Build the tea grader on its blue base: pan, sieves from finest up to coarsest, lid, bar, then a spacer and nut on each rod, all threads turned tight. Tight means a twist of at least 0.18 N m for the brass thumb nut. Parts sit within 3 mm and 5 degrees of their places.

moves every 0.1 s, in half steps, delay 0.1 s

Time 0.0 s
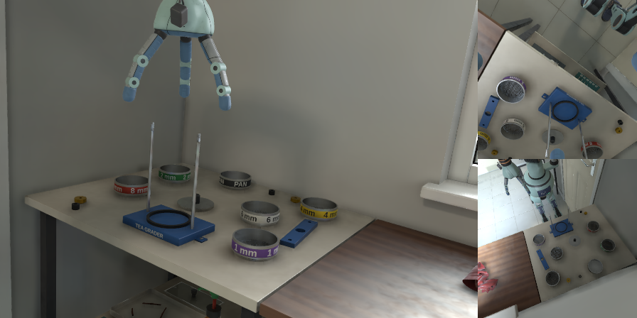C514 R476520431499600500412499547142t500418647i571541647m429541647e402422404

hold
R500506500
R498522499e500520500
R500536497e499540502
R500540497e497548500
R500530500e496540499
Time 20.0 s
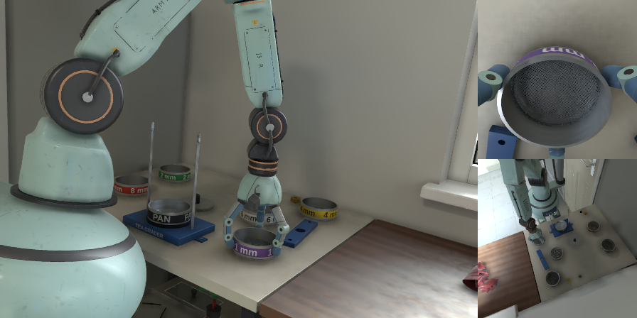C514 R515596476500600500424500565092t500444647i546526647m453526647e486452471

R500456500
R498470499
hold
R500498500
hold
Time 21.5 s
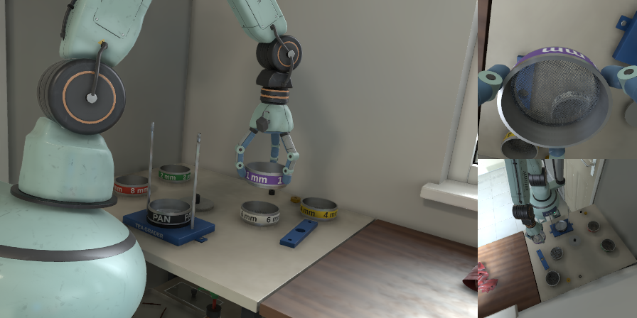C514 R516555494501600500435501576092t500444647i546526647m453526647e460437462

R452412532502512501500
R439418527502512501500
R428426522502514501500
R417436517500514503500
R410446512500514503500
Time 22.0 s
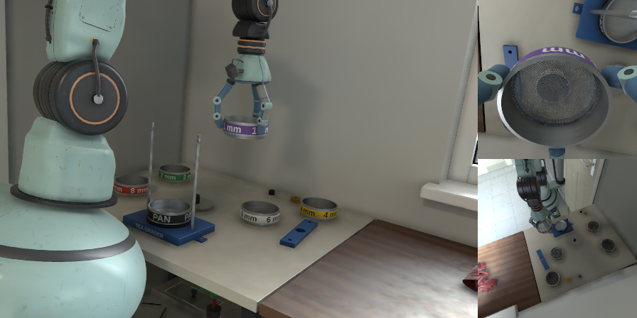C514 R500536500501600500444500583092t500444647i546526647m453526647e442431450

R402460506500514503500
R397476503499512502500
R397502500499512502500
R402526496502512501500
R422558496503512502500
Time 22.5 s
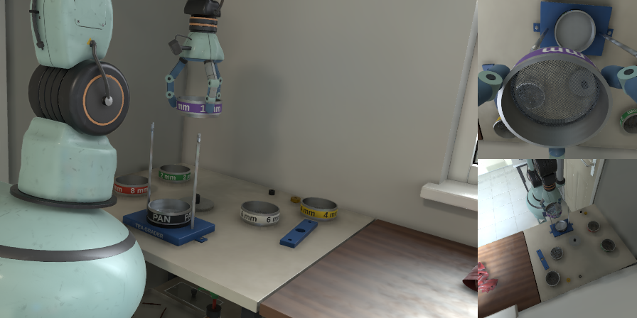C514 R473533500502600500454501589092t500444647i546526647m453526647e433430434

R446586496500510503500
R474602499
R490608500
R497606500
R500606500502500501500
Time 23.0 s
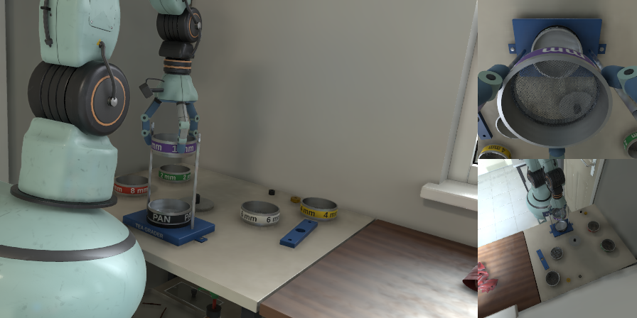C514 R466559500501600499458501591092t500444647i546526647m453526647e442431448

R500606500
R502600501
R502580501
R502554501500500500500
R500528500
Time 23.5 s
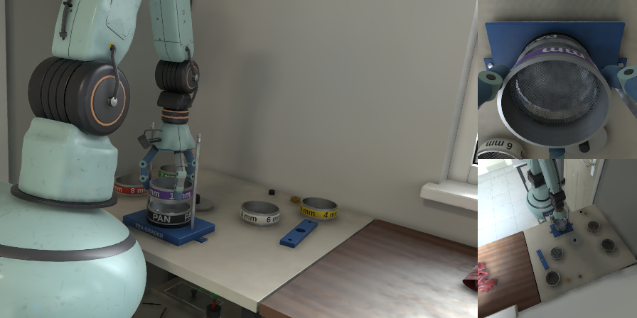C514 R466582500500600500458500591092t500444647i546526647m453526647e453438472

hold
hold
hold
hold
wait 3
R501510498
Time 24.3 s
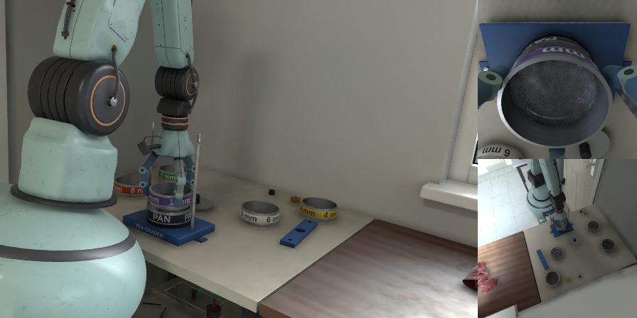C514 R466583500500600500458500591092t500444647i546526647m453526647e454439473

R501514498
hold
hold
R500498500
hold
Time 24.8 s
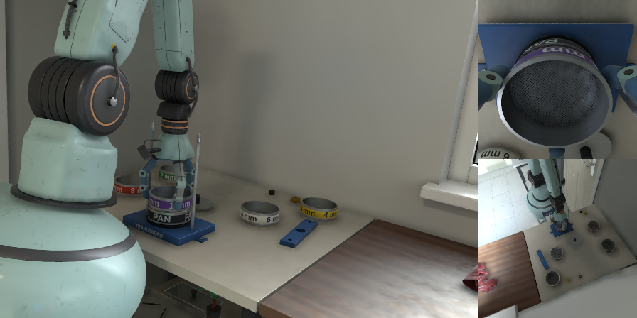C514 R466585500500600500458500591092t500444647i546526647m453526647e455440475

hold
R500492500
R500486500
R498488499500498500500
hold
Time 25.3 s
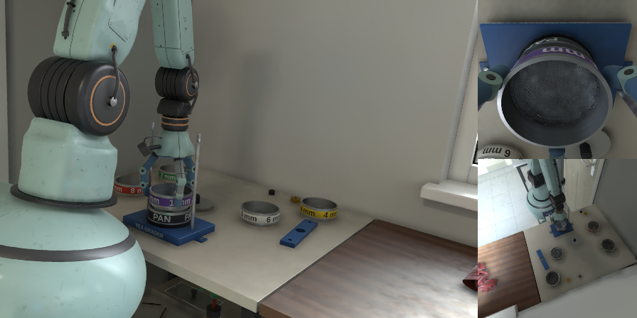C514 R466583500500600500458500591092t500444647i546526647m453526647e454439473

hold
Rm520490497
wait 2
R502506501
R502514501
R500516500
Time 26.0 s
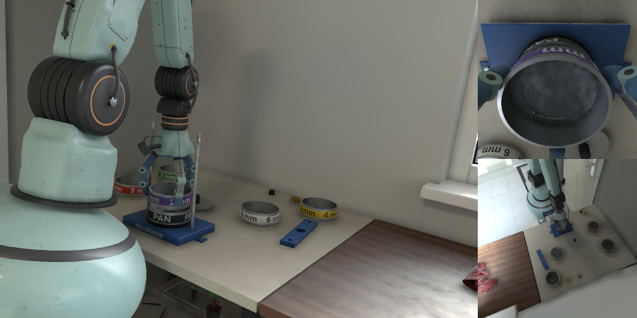C514 R466584500500600500458500591092t500444647i546526647m453526647e454440474

R500514500
R500508500
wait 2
Rt500511500i485492499m515492499
R500500500t500504500i495497500m505497500
Rt500499500i501501500m499501500
R500500500t500497500i503502500m497502500
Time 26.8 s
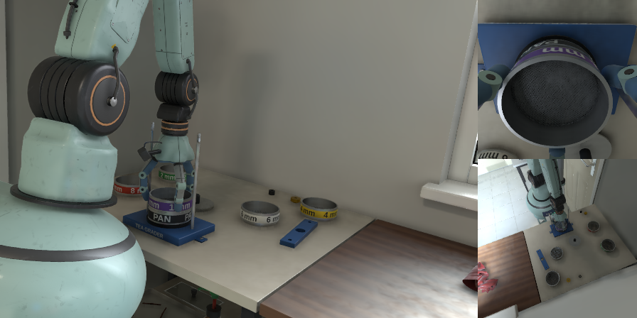C514 R466586500500600500458500591096t500442647i548527647m451528647e455441476

R500498500t500495500i504502500m496502500
R500494500t500489500i511506500m490506500
R500478500t500492500i509505500m492505500
R500456497t500496500i505504500
R500428497m499501500
R500408497t500501500
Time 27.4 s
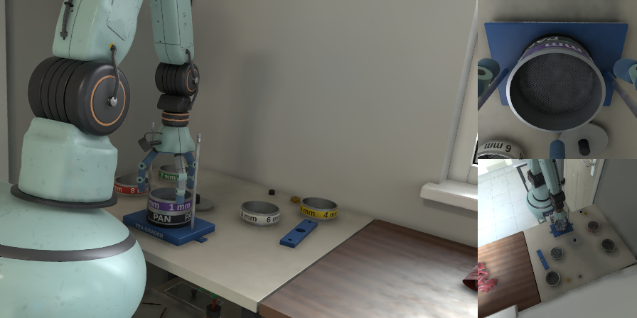C514 R466577500500600500458500591116t500434647i557533647m443533647e450436465

R498398499
R500392500
R500392500
R499394504
R499412519
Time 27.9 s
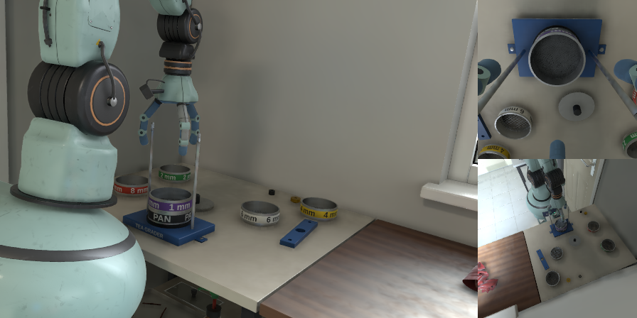C514 R466548500500600500458500591115t500434647i557533647m443533647e438430439

R497432539
R493464571
R491492595
R491514606
R492526605502502501500
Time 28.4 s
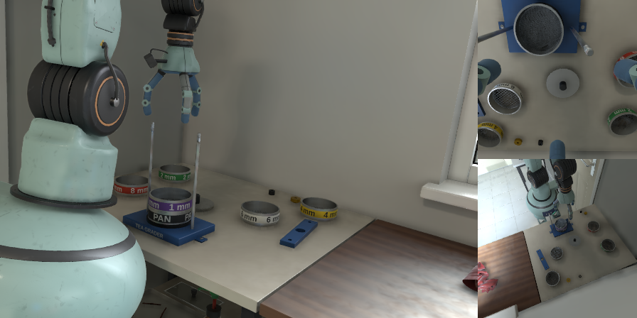C514 R465540519500600499458501591115t500434647i557533647m443533647e443431450

R491532602
R491538602
R491542602
R490544601
R491546599
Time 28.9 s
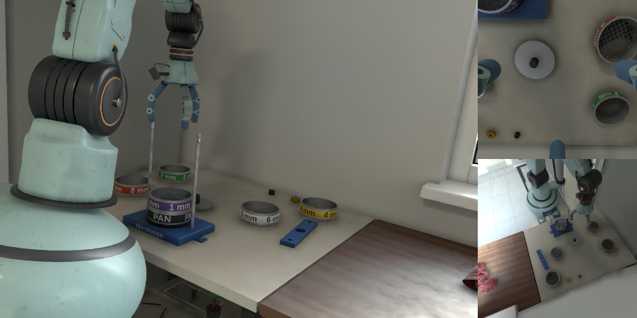C514 R462550547500600499458501591115t500434647i557533647m443533647e448439476

R491548599
R491550595
R491552595
R491554595
R493558593
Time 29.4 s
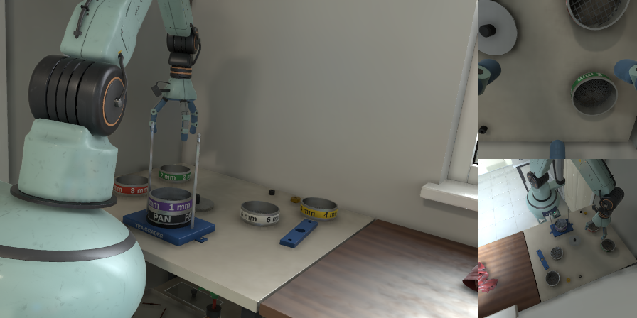C514 R460563573500600499458501591115t500434647i557533647m443533647e450455500

R494560591
R492562590
R493564586
R495566573
R496560547
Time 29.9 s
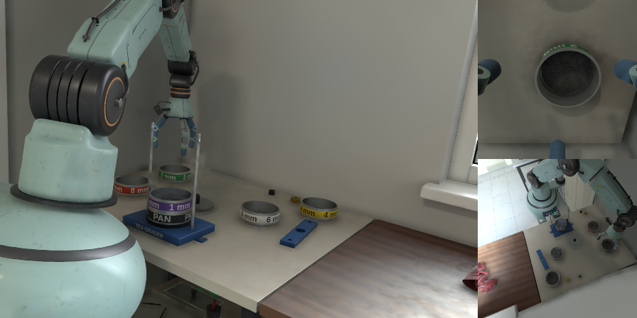C514 R457580595500600499458501591115t500434647i557533647m443533647e449479519

R499548522
R501528506
hold
hold
hold
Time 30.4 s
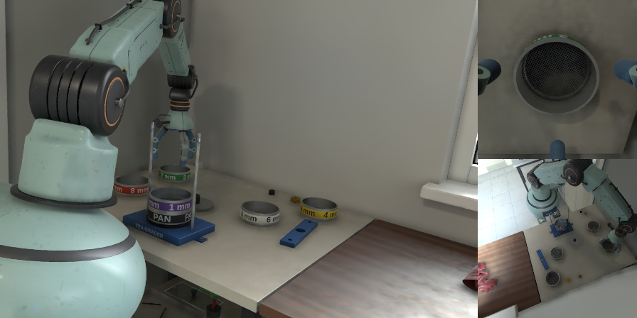C514 R457587598500600500458500591115t500434647i557533647m443533647e449484521

R500512497
R498528496
R498540496
R498546496
R500538497
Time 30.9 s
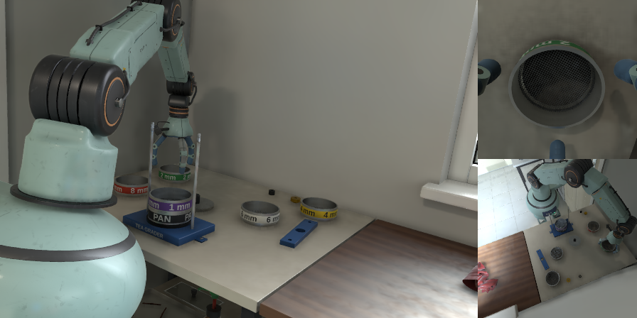C514 R457594597500600500458500591115t500434647i557533647m443533647e450488523

R501526498
R500514500
hold
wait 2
Rt500505500i497498500m504498500
hold
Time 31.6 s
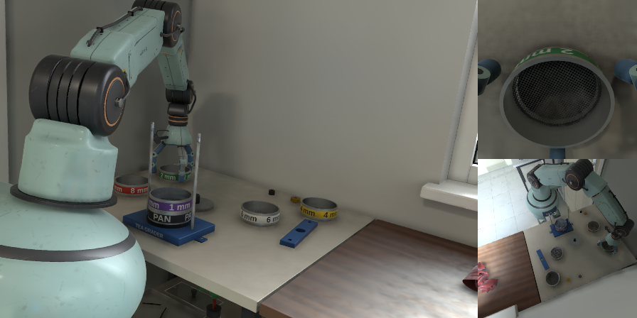C514 R457598597500600500458500591114t500435647i556533647m444533647e450490524

Rm504498500
Rt500502500i497498500m504498500
Ri497498500m504498500
Rt500497500i497498500m504497500
Ri497498500m504497500
Ri497498500m504497500
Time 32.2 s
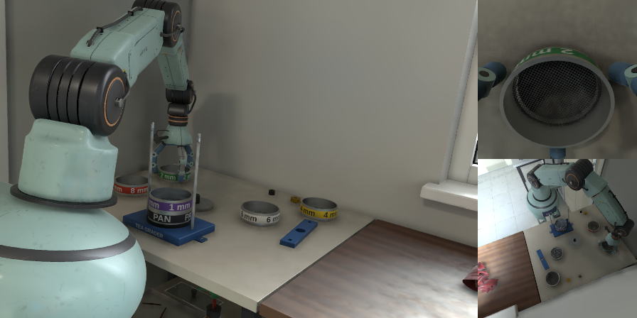C514 R457598597500600500458500591103t500438647i551530647m450529647e450490524

Ri496498500m504498500
Ri496498500m504498500
Ri496498500m504498500
Rt500505500i499499500m502499500
Rt500510500i493496500m508496500
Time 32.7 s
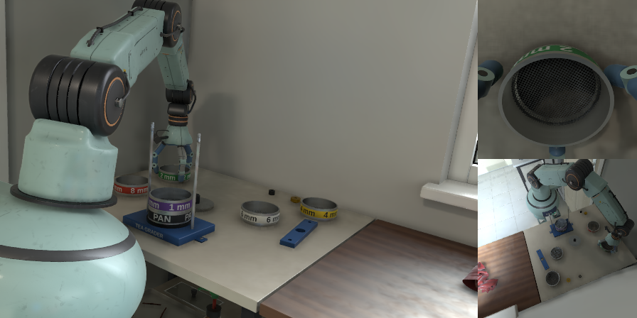C514 R457598597500600500458500591098t500437647i548528647m454526647e450490524

Rt500515500i485492499m515492498
Rt500516499i480489497m520489496
hold
R500496500m519490497
R500488500
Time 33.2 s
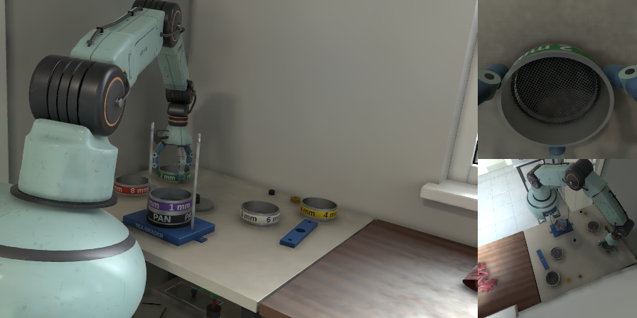C514 R457598597500600500458500591092t500443647i547527647m456525646e450490524

R500476500
R500460500
R500460500
R500478500
hold
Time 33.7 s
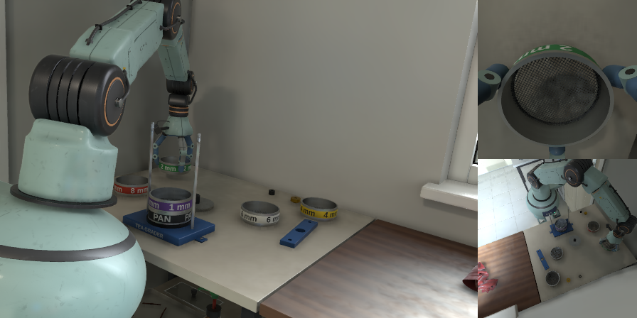C514 R457590597500600500458500591092t500443647i547527647m456525646e449485522

hold
hold
R500480493
R503460482
R505438462
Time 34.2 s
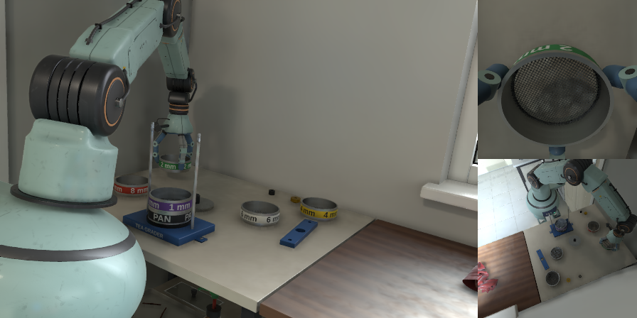C514 R457586596500600500458500591092t500443647i547527647m456525646e449481520

R506428443
R507424429
R509426423
R510424421
R508428420
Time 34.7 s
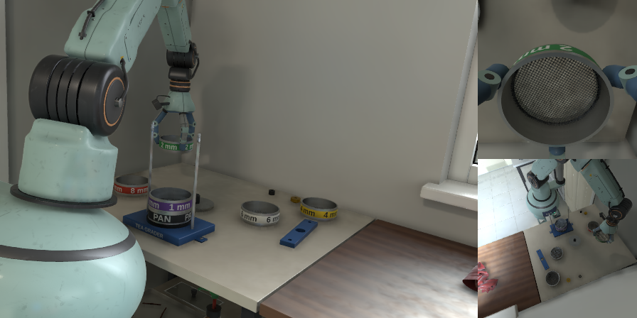C514 R459567577500600501458499591092t500443647i547527647m456525646e450459503

R508430417
R509434415
R510434414
R510436414
R509436411
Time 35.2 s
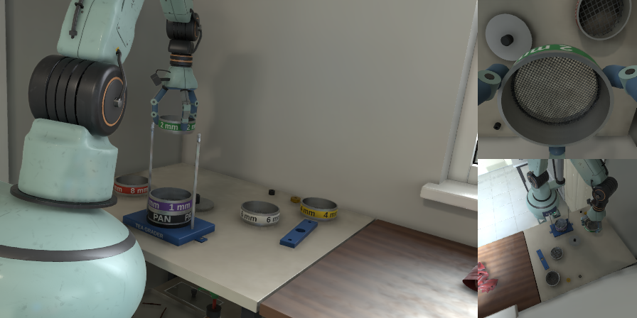C514 R461548554500600501458499591092t500443647i547527647m456525646e449441480

R509440411
R510442407
R510448407
R510452404
R510458399
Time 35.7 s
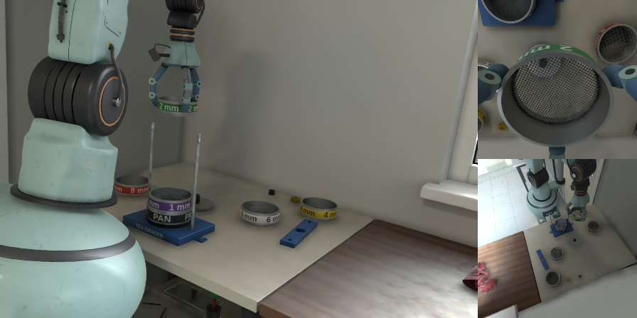C514 R464534529500600501458499591092t500443647i547527647m456525646e444432453

R513470396
R512488398
R510518407
R509550423
R506578450
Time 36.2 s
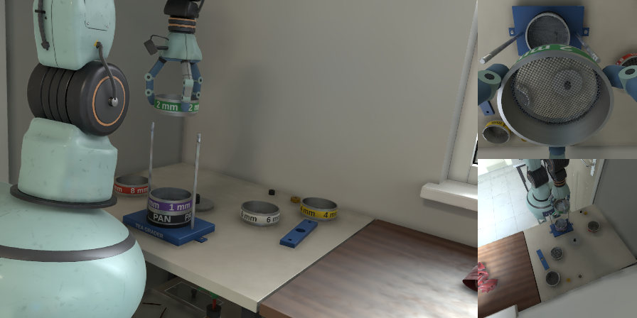C514 R467538502500600501458499591092t500443647i547527647m456525646e435430434

R505598476
R502606494
R501606498
R500604500
R500598500
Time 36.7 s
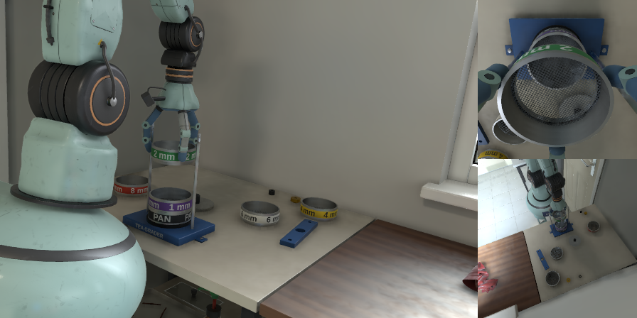C514 R467566500500600500458500591092t500443647i547527647m456525646e444432453

R500578500
R500554500
R500528500
Rm519491497
hold
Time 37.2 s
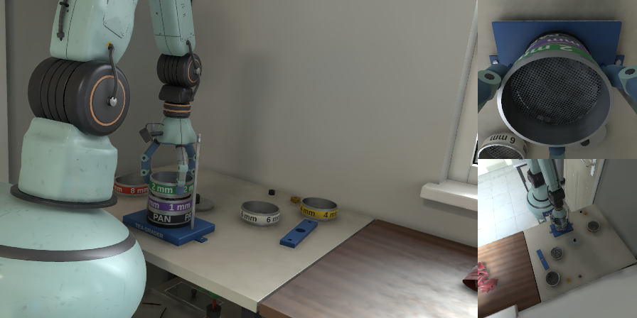C514 R467576500500600500458500591092t500443647i547527647m456525646e450436465

hold
R499506502
R499512502500498500500
R500516500
R500514500
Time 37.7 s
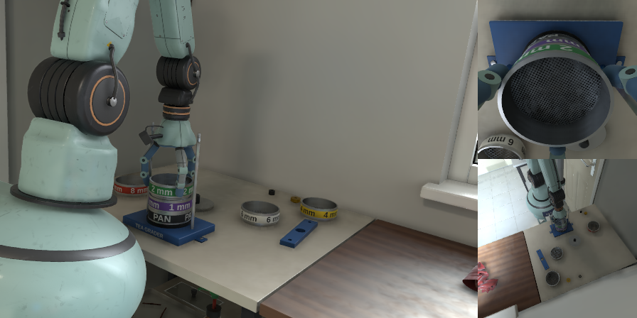C514 R467579500500600500458500591092t500443647i547527647m456525646e451437468

R500508500
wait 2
Rt500507500i490495499m510495499
R500498500t500499500i500500501m500500501
Rt500498500i502501500m498501500
Rt500496500i503502500m497502500
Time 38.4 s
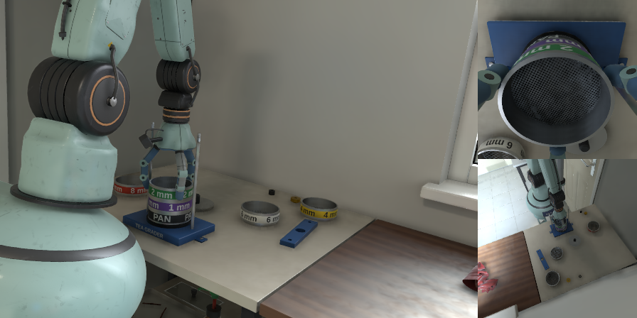C514 R467579500500600500458500591095t500442647i548528647m455526647e452437468

Rt500490500i508505500m488507500
R500494500i509505500m488507500
R500476500t500496500i506504500m491505500
R500456500
R498430499
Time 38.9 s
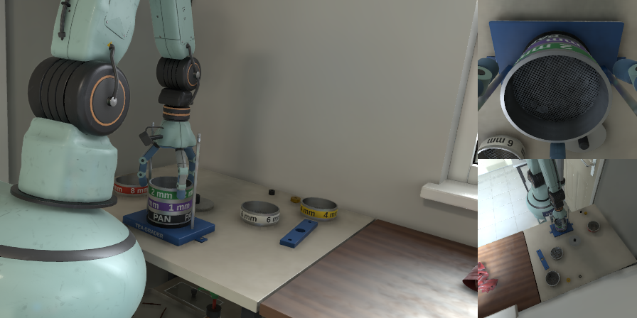C514 R467576500500600500458500591117t500433647i557533647m443533647e449435463

R500408500t500501500
R500396500
R502394501
R511396505
R526400511
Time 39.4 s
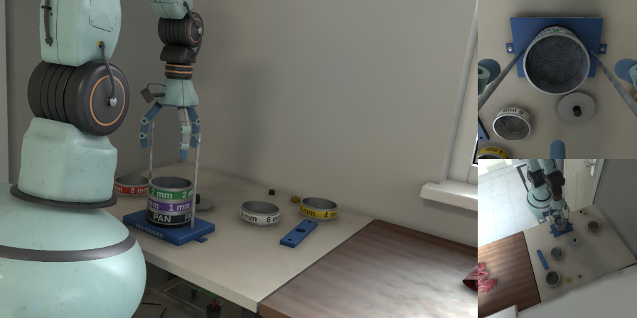C514 R467550500500600500458500591116t500434647i557533647m443533647e437430439

R550420523
R573444535
R591474545
R597498547
R597516547
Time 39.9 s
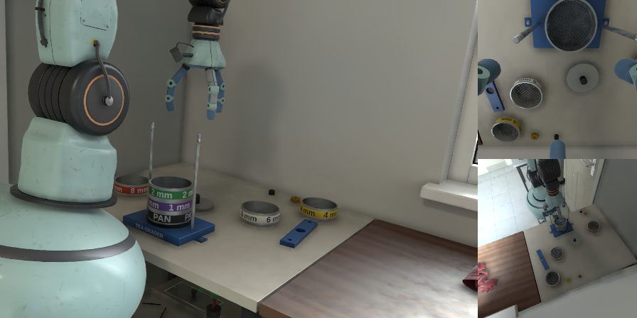C514 R484534509499600500458500591116t500434647i557533647m443533647e441431449

R595526546
R594534545
R590540542
R589546541
R589550544
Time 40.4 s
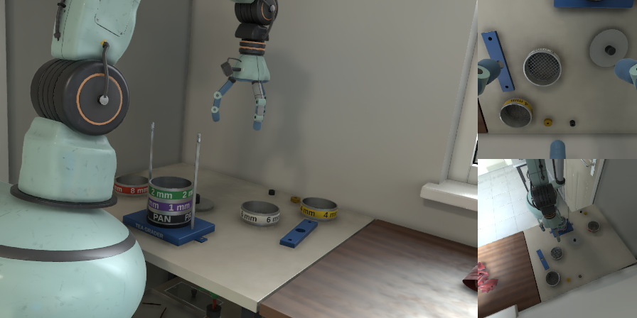C514 R509542520499600500458500591116t500434647i557533647m443533647e459438468

R587552543
R586556542
R584558540
R583560539
R580562540
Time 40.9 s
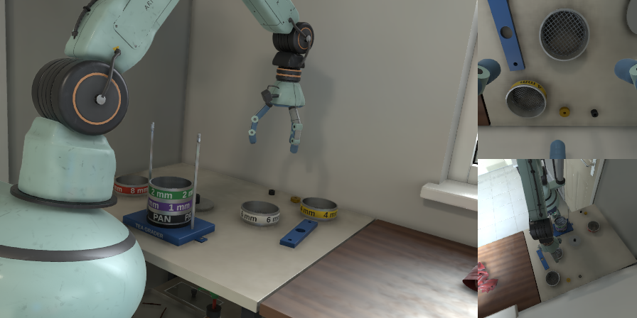C514 R533556532499600500458500591116t500434647i557533647m443533647e479454483

R580564540
R580566540
R577570537
R570572535
R562574530
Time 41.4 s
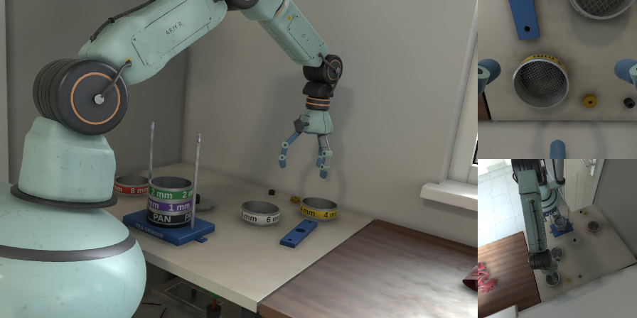C514 R554574542499600500458500591116t500434647i557533647m443533647e495477493

R540566519
R517552510
R504530505
hold
hold
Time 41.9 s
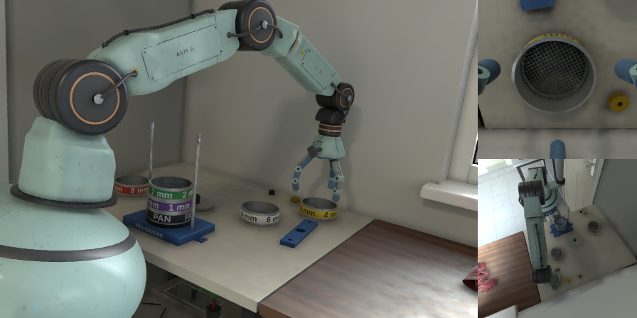C514 R561586545499600500458500591116t500434647i557533647m443533647e500488496

hold
R501512496
R500528493
R500542493498502499500
R500546497
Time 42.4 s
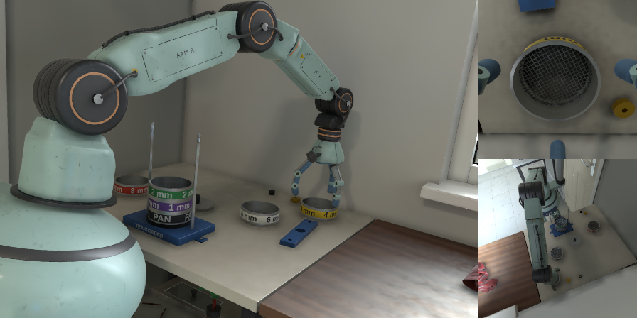C514 R561593544500600499458501591116t500434647i557533647m443533647e501490496

R498540499
R500526500
R500514500
R500504500
hold
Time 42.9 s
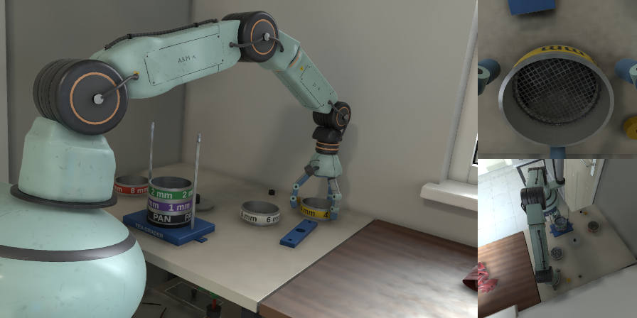C514 R561598544500600499458501591116t500434647i557533647m443533647e502494497

hold
Rt500505500i497498500m503498500
hold
Ri497498500
Rt500502500i497498500m503498500
Ri496498500m503498500
Rt500502500i496498500m503498500
Rt500502500i496498500m503498500
Rt500503500i496498500m503498500
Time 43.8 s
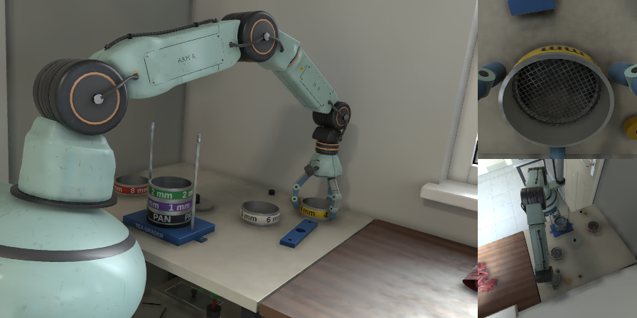C514 R561598544500600499458501591101t500441647i550529647m449530647e502493497

Rt500503500i496498500m503498500
Rt500503500i496498500m504498500
Rt500503500i496497500
Rt500498500i501500500m504498500
Rt500500501i499499500m501499500
Rt500506500i492495500m508495500
Rt500514499i483490498m515491498
Rt500516498i479488497m520489497
R500498500t500515499
R500492500
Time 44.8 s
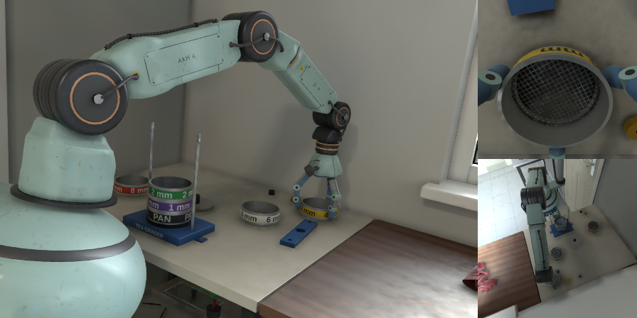C514 R561598544500600499458501591092t500444647i546527647m454526647e502493497

R500484500
R500468500
R500458500
R500468500
hold
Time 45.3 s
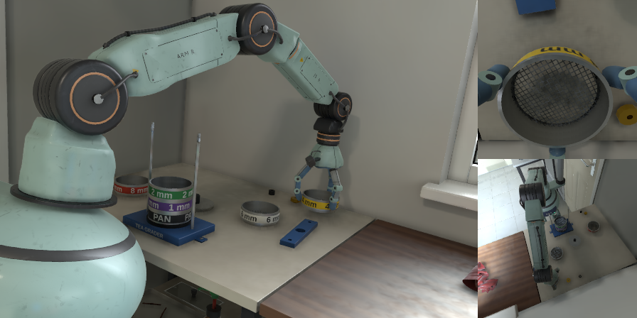C514 R561590544500600500458500591092t500444647i546527647m454526647e501489496

hold
R500500500
R498496499
R495480497
R487460494
R469440485
